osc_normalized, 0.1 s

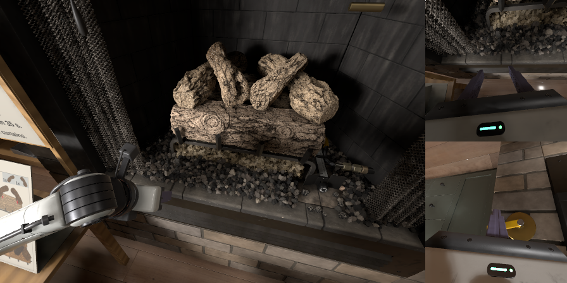R 349 -734 599, 64 -34 -68, 47 88 0, 0. L 449 199 615, 59 0 -81, 0 -100 0, 73. Base. Head 6 40. Camera 155 8 1065, 76 8 -64, 10 -100 0

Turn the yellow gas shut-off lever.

[0.001, 0.010, 0.066, 0.000, 0.000, 0.000, 1.00, 0.000, 0.000, 0.000, 0.000, 0.000, 0.000, -0.14, 0.000, 0.000, 0.000, 0.000, 0.000]
